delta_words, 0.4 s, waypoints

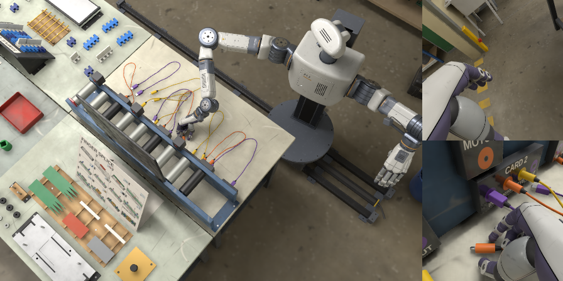R -196 1865 783, -14 80 -59, -97 0 23, 16, tips 15 25 124, 15 69 125, 6 43 75, -10 40 66, -21 39 60. L 603 1463 476, 0 100 0, 52 0 85, 96, tips 15 12 123, 21 -106 124, 4 -106 125, -13 -107 122, -28 -104 102. Base. Camera 1880, -3 93 38, 100 3 0

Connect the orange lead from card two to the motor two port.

R right 8 down 2 away 3 ccw 5 close 4t500504500i500496500m500500499r500500499l500499500 L right 0 B500500500
